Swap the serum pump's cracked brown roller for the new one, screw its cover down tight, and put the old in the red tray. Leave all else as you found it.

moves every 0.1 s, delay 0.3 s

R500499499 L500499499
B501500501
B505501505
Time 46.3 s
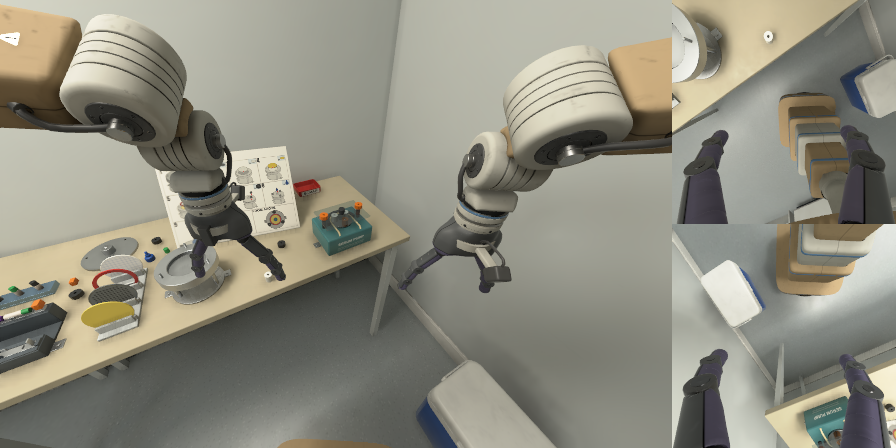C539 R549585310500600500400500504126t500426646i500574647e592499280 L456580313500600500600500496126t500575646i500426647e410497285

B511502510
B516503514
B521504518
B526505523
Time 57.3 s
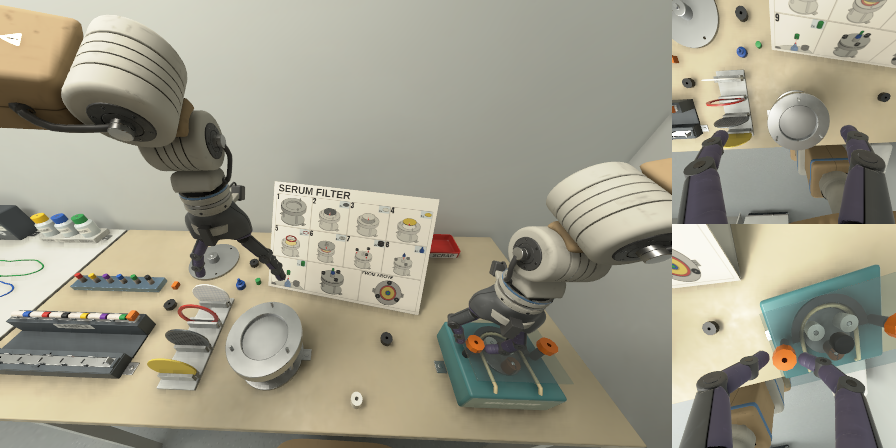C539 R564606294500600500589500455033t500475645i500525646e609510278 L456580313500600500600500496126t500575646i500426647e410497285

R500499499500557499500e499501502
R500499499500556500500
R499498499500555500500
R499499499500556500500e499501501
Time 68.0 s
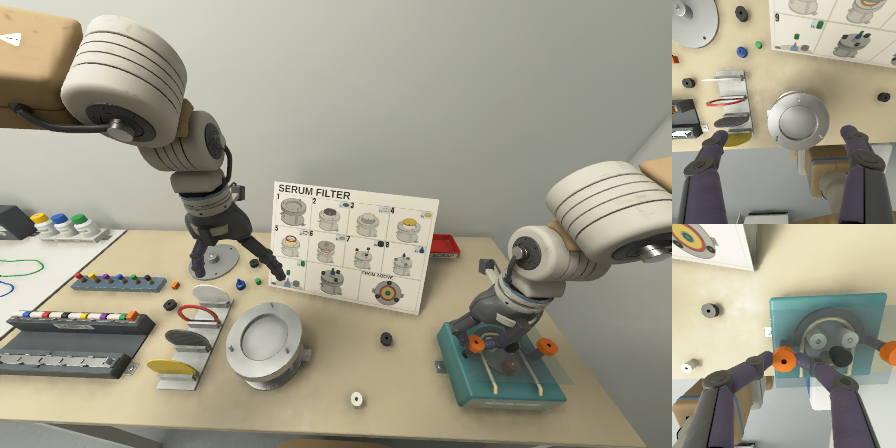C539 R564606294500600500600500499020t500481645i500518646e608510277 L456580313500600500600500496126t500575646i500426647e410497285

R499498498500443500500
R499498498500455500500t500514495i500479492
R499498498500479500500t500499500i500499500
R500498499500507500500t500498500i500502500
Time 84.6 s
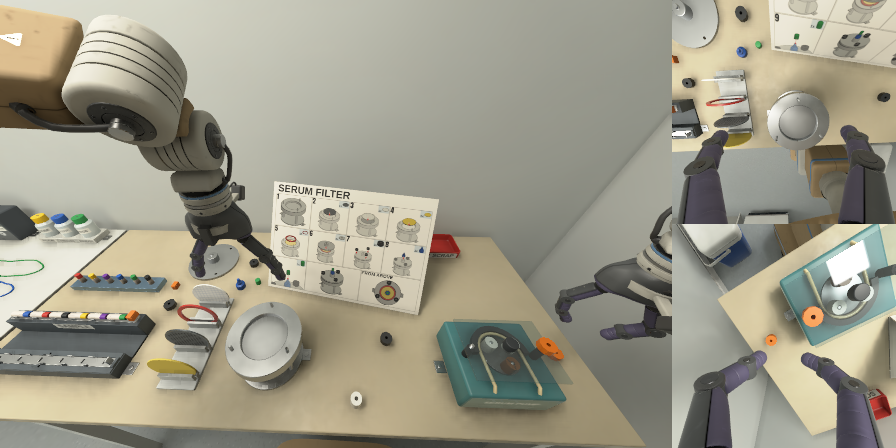C539 R610596297501600500422500562039t500472646i500528646e633516250 L456580313500600500600500496126t500575646i500426647e410497285

R484505495500540501500
R492506497500527501500
R497504498500513501500
hold
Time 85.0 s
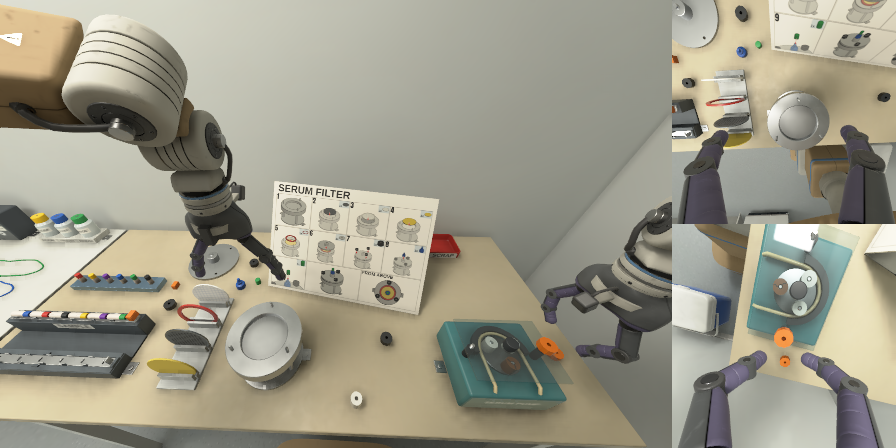C539 R599597294501600500488500599039t500472646i500528646e631514254 L456580313500600500600500496126t500575646i500426647e410497285

hold
R499503499
R498507499
R498511498
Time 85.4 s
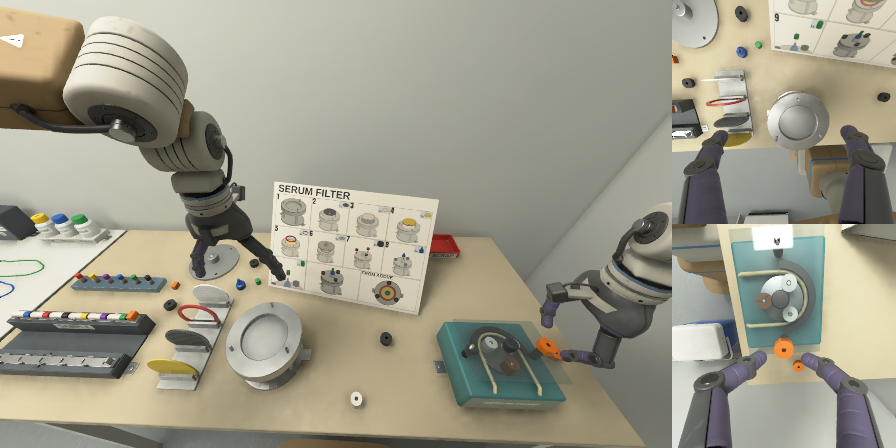C539 R597599293500600500513500599039t500472646i500528646e631515255 L456580313500600500600500496126t500575646i500426647e410497285

R498513498
R499511498
R499506499t500504500i500495500
R499503499
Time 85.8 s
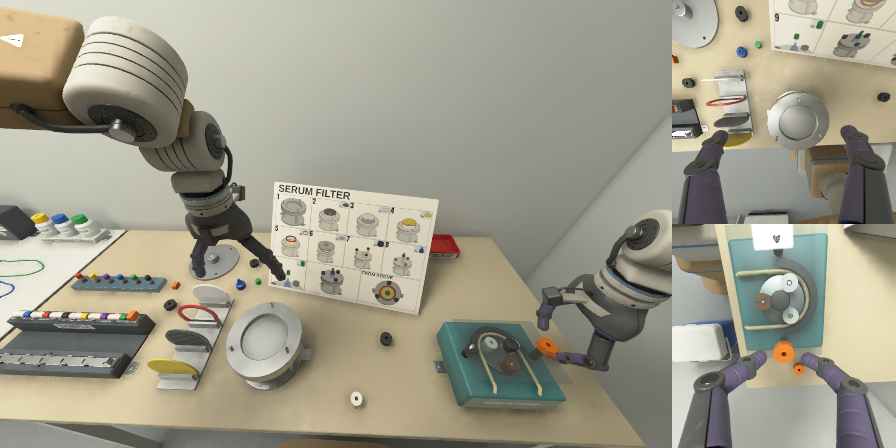C539 R597603293500600500513500599039t500472646i500528646e631517256 L456580313500600500600500496126t500575646i500426647e410497285

Rt500504500
R499499499t500504500i500495500
Rt500504500i500496500
Rt500504500i500495500
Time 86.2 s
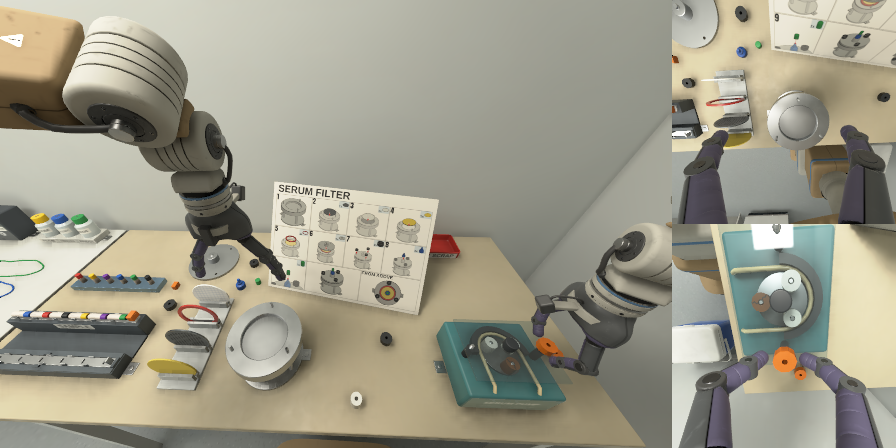C539 R597607293500600500513500599033t500475646i500525646e631519257 L456580313500600500600500496126t500575646i500426647e410497285

Rt500504500i500501500
Rt500499500i500499499
Rt500508497i500485495
R499499499500496499500t500518492i500470487
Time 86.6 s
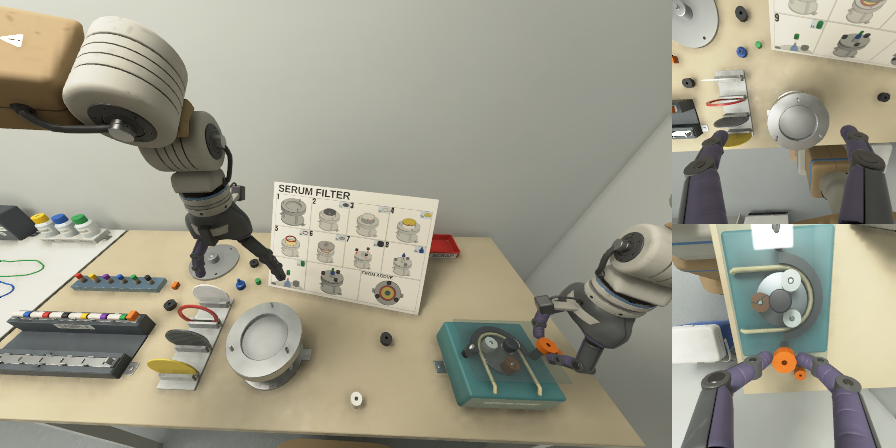C539 R597607293500600500513500599025t500479646i500521647e631519257 L456580313500600500600500496126t500575646i500426647e410497285

R499499499500477499500t500526487i500461479
R500498498500456500500e498497501
R500498498500447500500t500526488
R501498498500444500500
R501498499500442500500e498497501
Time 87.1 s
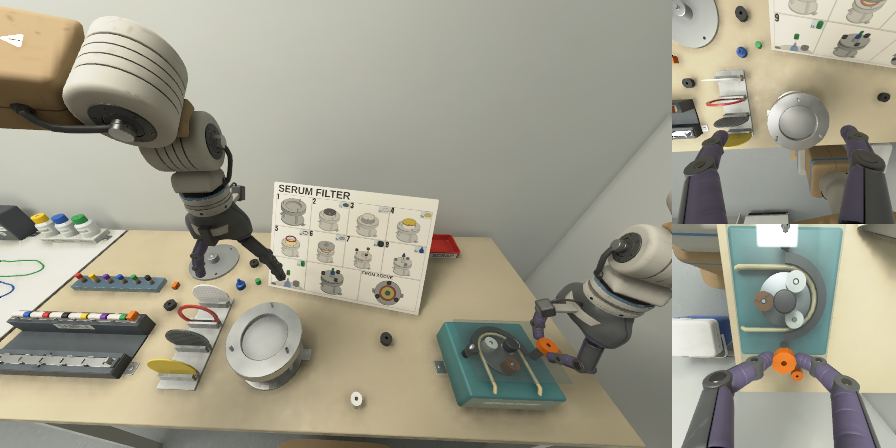C539 R597607293500600500498500600021t500481645i500518646e631519257 L456580313500600500600500496126t500575646i500426647e410497285

R501498500500443500500
R500498500501444499500
R500498500501444499500
R500498501500444500500e497496502
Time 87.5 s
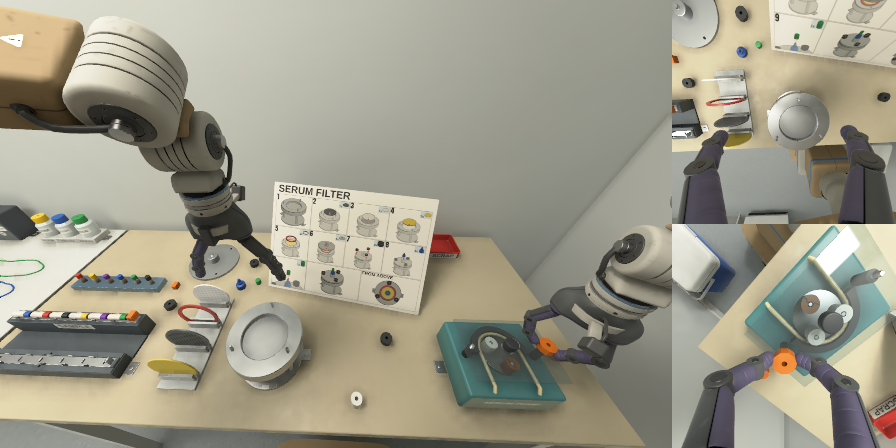C539 R597607293500600500426500568020t500482645i500519646e631518256 L456580313500600500600500496126t500575646i500426647e410497285

R500498501500444500500
R499497501500443500500
R499498501500443500500e497496503
R498498501501443500500
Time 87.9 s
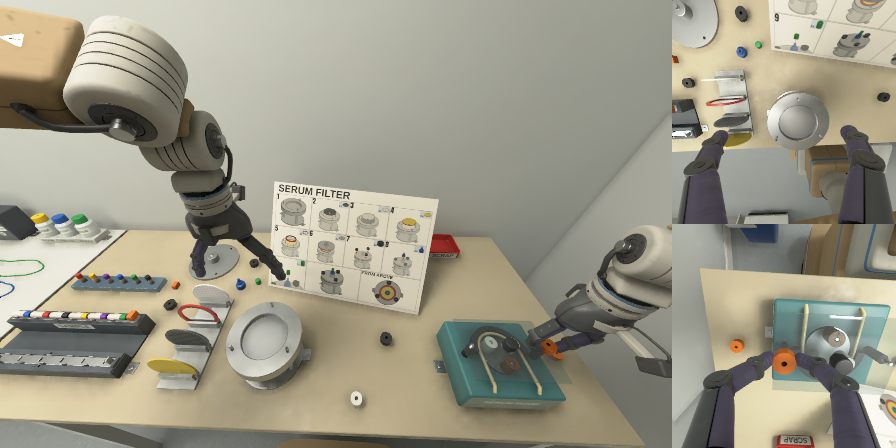C539 R597607293500600500400500491020t500482645i500519646e631517256 L456580313500600500600500496126t500575646i500426647e410497285

R498498501501444500500
R497498501501443500500
R497498500500442500500
R497498500500443500500
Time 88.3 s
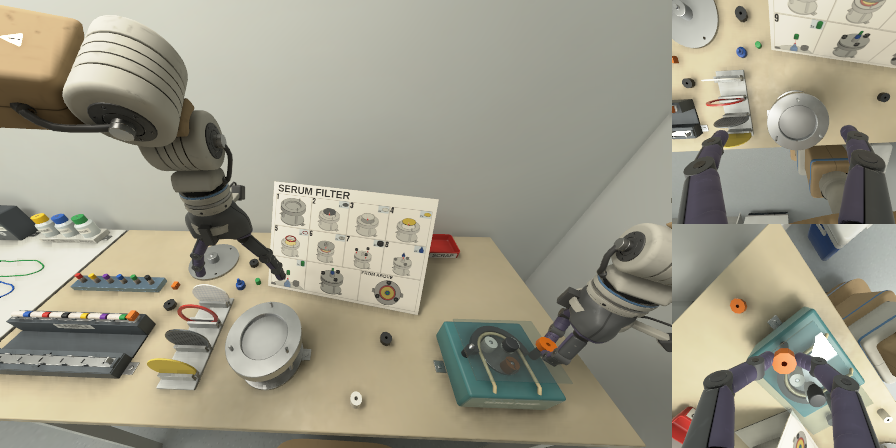C539 R598607293500600500440500420020t500482645i500519646e630516256 L456580313500600500600500496126t500575646i500426647e410497285

R497498500500443500500
R496498499501444500500
R496498499501444500500
R497498498500443500500
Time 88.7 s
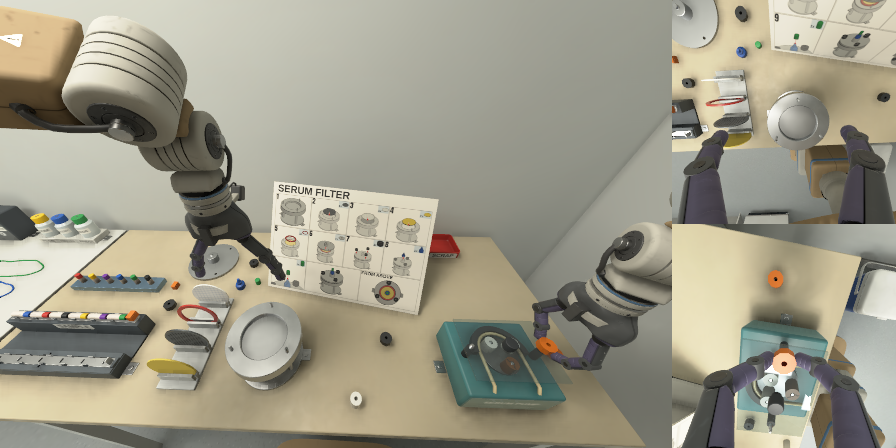C539 R598607293500600500520500402020t500482645i500519646e630516257 L456580313500600500600500496126t500575646i500426647e410497285

R497498498499443500500e498497502
R497498498499444500500
R497498497500444500500
R498498497500444501500e499497500
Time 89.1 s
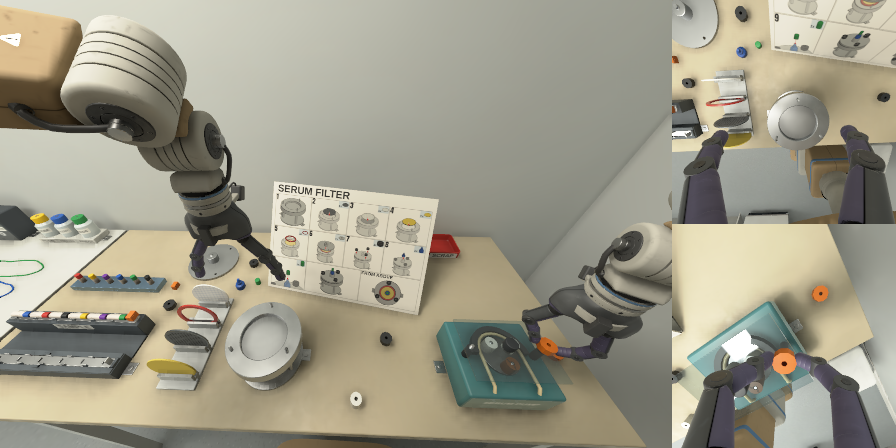C539 R597607294501600501586500449020t500482645i500519646e630517257 L456580313500600500600500496126t500575646i500426647e410497285

R498498497500448501500t500519492i500470486
R499498497500468500500t500507498i500489497
R500498497500492500500t500499500i500501500
R500498497500521500500t500497500i500503500
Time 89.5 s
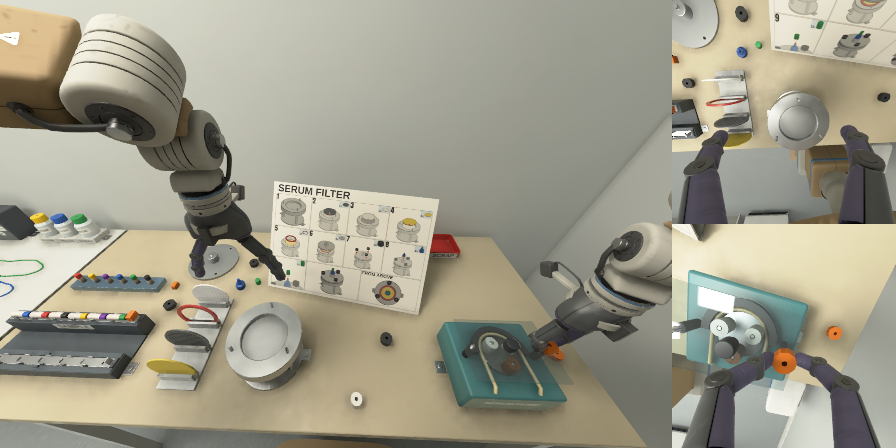C539 R597606293500600500595500530020t500482645i500519646e630515256 L456580313500600500600500496126t500575646i500426647e410497285

R500499498500544500500t500496500i500503500
R500499499500555500500
R499498499500558500500
R498498499500556500500t500499500i500502500
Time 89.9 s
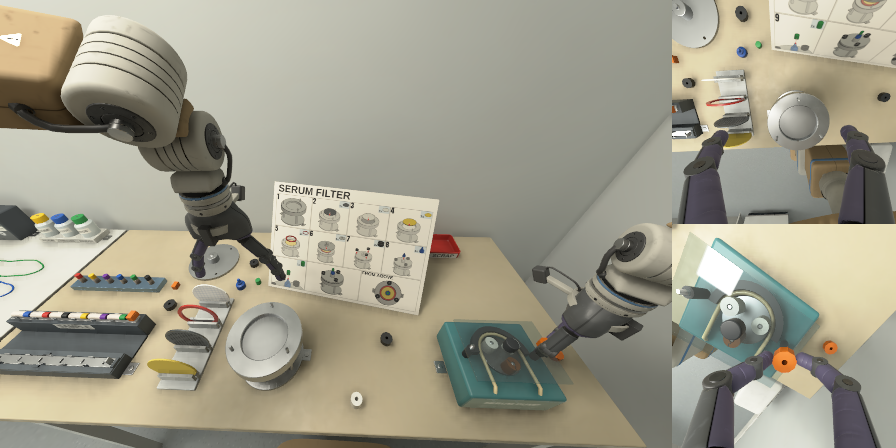C539 R597606293500600501590500544025t500480645i500522647e630516256 L456580313500600500600500496126t500575646i500426647e410497285

R499498499500556500500t500498500
R499499499500555500500e499500502
R499499499500557500500
R499498499500556500500
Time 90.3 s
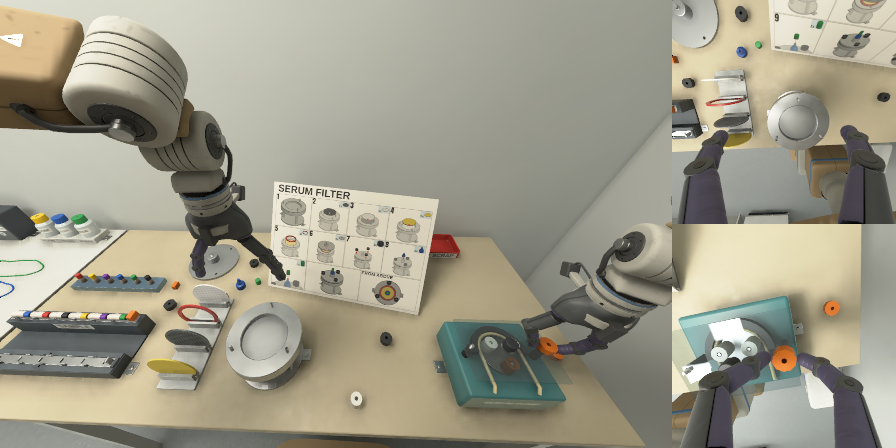C539 R597606293500600500593500464030t500477645i500523647e631518256 L456580313500600500600500496126t500575646i500426647e410497285

R499498499500557500500e499500502
R499498499500555500500
R499498499500557500500
R499499499500557500500
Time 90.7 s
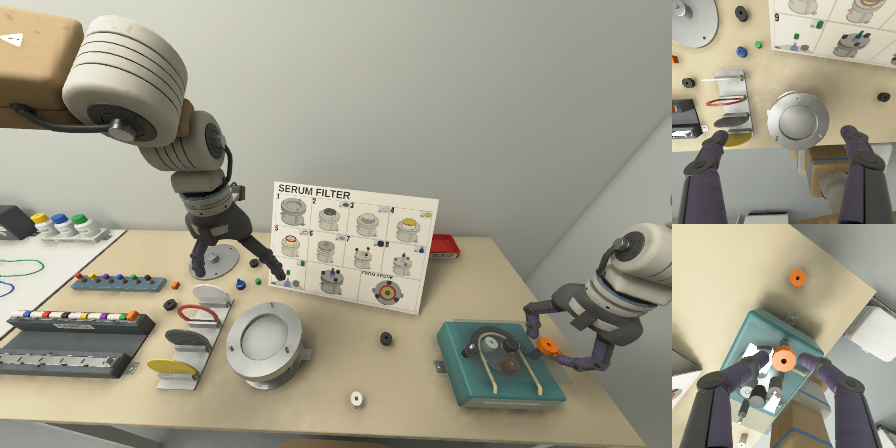C539 R597606293500600500536500407033t500475646i500525647e631518256 L456580313500600500600500496126t500575646i500426647e410497285

R499499499500557500500e498499502
R499498499500556500500
R499498499500556500500
R499499498500557500500
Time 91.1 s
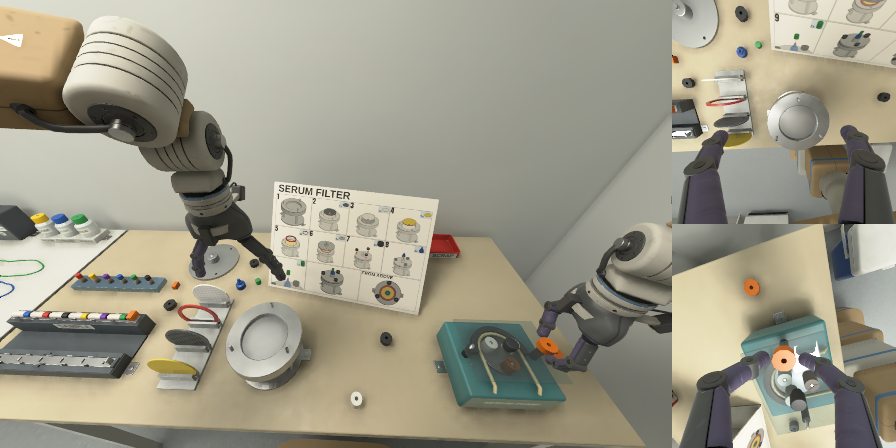C539 R597607293500600500455500411033t500475646i500525647e632519256 L456580313500600500600500496126t500575646i500426647e410497285

R499499499500557500500e499499502
R499498499500556500500
R499498499500556500500
R499499499500556500500
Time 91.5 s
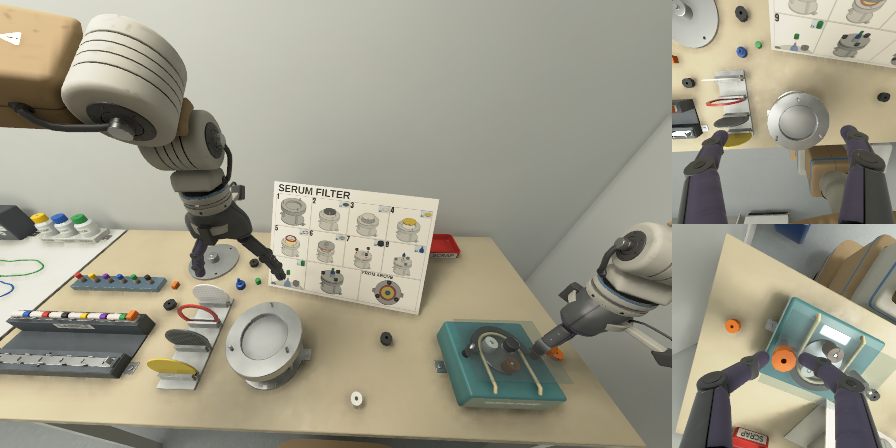C539 R597606293500600500404500474033t500475646i500525647e632520256 L456580313500600500600500496126t500575646i500426647e410497285

R499498499500556500500
R499498499500557500500e499499502
R499498499500556500500
R499498499500556500500
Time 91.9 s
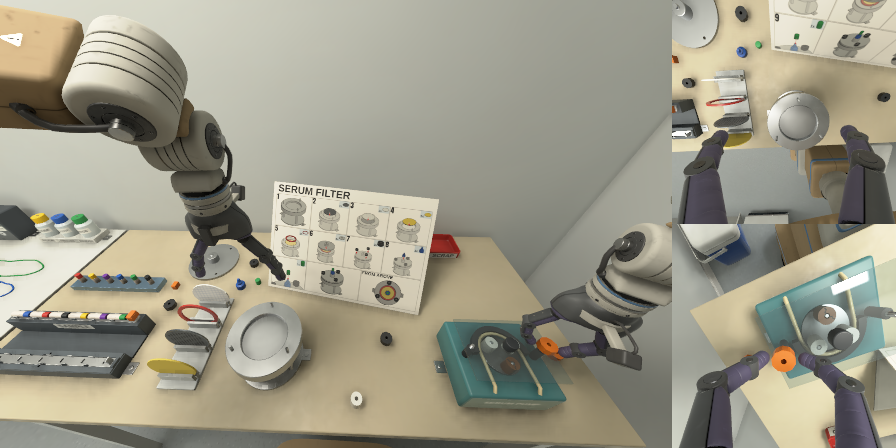C539 R597606293500600500415500553033t500475646i500525647e632520257 L456580313500600500600500496126t500575646i500426647e410497285

R499499499500553500500t500504501i500495500
R499499499500534500500
R499498498500512500500t500504500i500495500e498497501
Rt500506500i500495500
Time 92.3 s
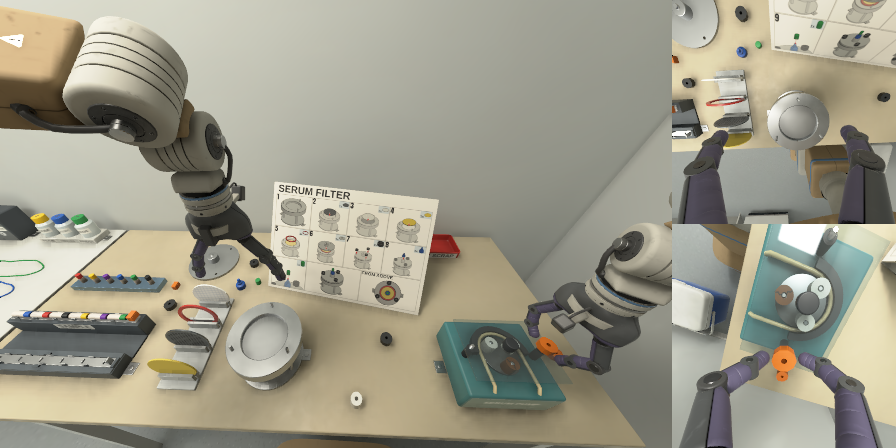C539 R597607293500600500483500598033t500475646i500525647e632521257 L456580313500600500600500496126t500575646i500426647e410497285

Ri500499500
Rt500501499i500497499
Rt500510495i500482493
R499499500501496500500t500520490i500468484
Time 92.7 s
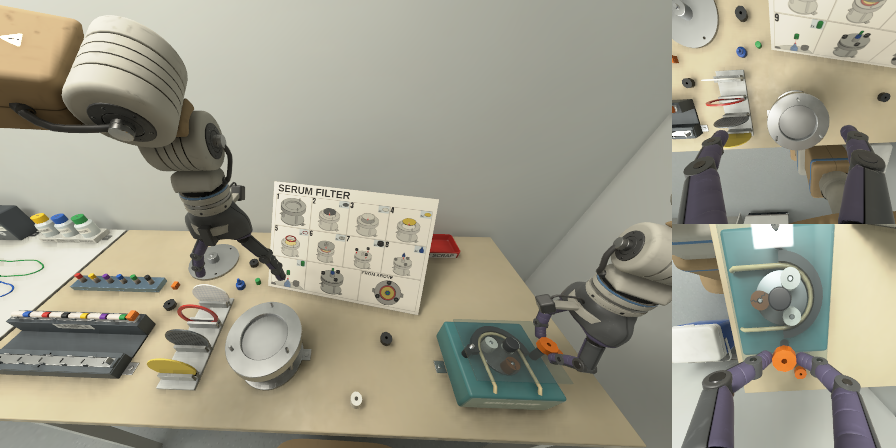C539 R597606293500600500513500599025t500479646i500521647e632520257 L456580313500600500600500496126t500575646i500426647e410497285

R499498499501477500500t500527486i500460477
R498498499500456500500i500462479
R498498499500446500500t500526487
R499497499500444500500i500462479e497496502
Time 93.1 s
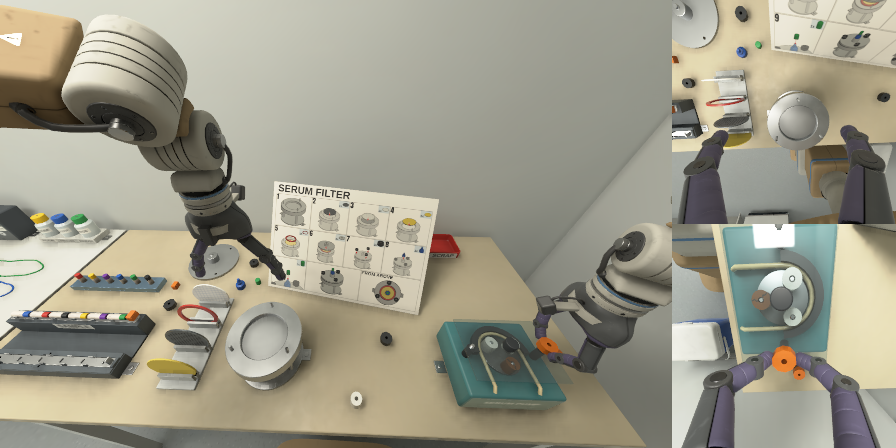C539 R597607293500600500507500600021t500481645i500519646e632521256 L456580313500600500600500496126t500575646i500426647e410497285

R499498499500444499500
R498498499500443499500
R498497499500442500500
R499498499500442500500e498496501
